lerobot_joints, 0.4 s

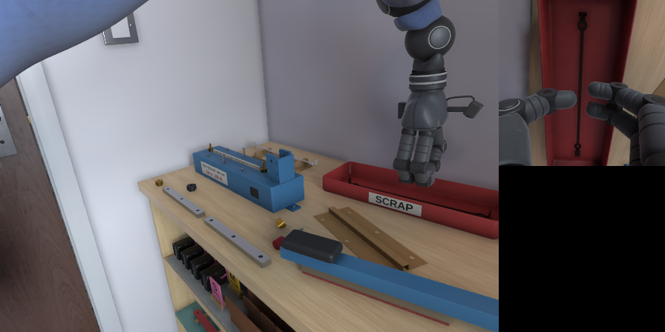R joints 121 30 -130 84 -72 26 -46, 888 -303 55, 0 -5 -100, -100 -8 0, 13, tips 0 -18 158, 15 17 160, -15 17 160. Torso joints 456. Camera 263 -570 339, 56 75 -35, 77 -63 -10
{"j1.pos": 120.9, "j2.pos": 30.0, "j3.pos": -130.1, "j4.pos": 83.8, "j5.pos": -71.7, "j6.pos": 26.4, "j7.pos": -45.7, "grip.pos": 9, "thumb_x.pos": 0.0, "thumb_y.pos": -18.5, "thumb_z.pos": 158.3, "index_x.pos": 15.2, "index_y.pos": 17.0, "index_z.pos": 160.1, "middle_x.pos": -15.2, "middle_y.pos": 17.1, "middle_z.pos": 159.9, "t1.pos": 456.3}

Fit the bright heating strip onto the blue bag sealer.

{"j1.pos": 119.5, "j2.pos": 24.0, "j3.pos": -126.5, "j4.pos": 83.1, "j5.pos": -71.8, "j6.pos": 27.7, "j7.pos": -37.8, "grip.pos": 9, "thumb_x.pos": 0.0, "thumb_y.pos": -18.4, "thumb_z.pos": 158.4, "index_x.pos": 15.2, "index_y.pos": 16.6, "index_z.pos": 160.0, "middle_x.pos": -15.2, "middle_y.pos": 17.2, "middle_z.pos": 159.9, "t1.pos": 455.8}
